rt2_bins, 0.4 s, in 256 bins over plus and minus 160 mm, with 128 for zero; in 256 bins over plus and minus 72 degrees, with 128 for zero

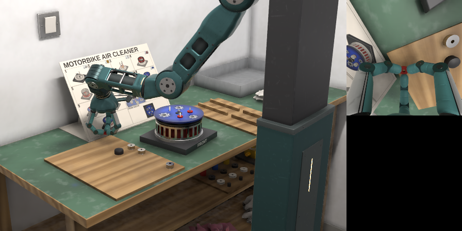R 554 97 834, 0 0 -100, -57 82 0, 14, tips 0 -16 136, 13 8 136, -13 8 136. Base. Camera -730 1197 1541, 62 -70 -36, -75 -66 0

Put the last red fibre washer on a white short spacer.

0 93 81 173 128 129 145 255 128 128 128 128 128 128 128 128 128 128 128 128
